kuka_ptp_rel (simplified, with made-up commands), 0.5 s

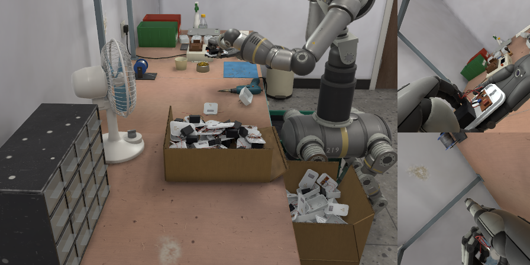R joints 10 -7 -15 97 -19 13 -171, 603 -31 983, 52 20 83, 82 18 -55, 25, tips 47 87 62, 22 121 81, 3 129 86, -15 122 82, -33 103 72. L joints 53 30 -44 93 82 -47 -37, 623 11 938, 18 -41 -89, -35 82 -45, 30, tips 12 -19 104, 19 -61 105, 5 -61 105, -8 -36 48, -18 -35 43. Torso joints 236. Camera 791 1845 1533, -4 -88 -48, -100 5 -1

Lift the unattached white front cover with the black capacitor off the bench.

R: GRIP(24.6)
L: PTP_REL {A1 -0.08, A2 -0.24, A3 -0.03, A4 -0.50, A5 0.12, A6 0.12, A7 -0.51}
L: GRIP(14.4)
